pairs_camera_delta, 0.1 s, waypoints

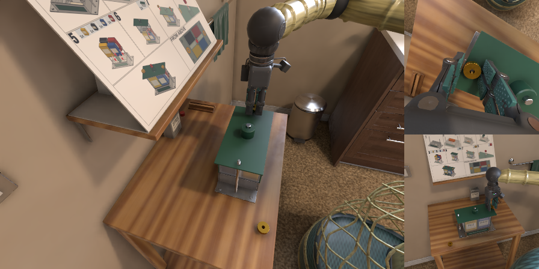R 166 -94 644, 6 69 72, -16 72 -68, 37. Camera 581, -7 -70 -71

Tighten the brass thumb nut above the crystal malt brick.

position x=+0 y=+1 z=+0 rotation rx=-2.5 ry=-25.2 rz=-25.7
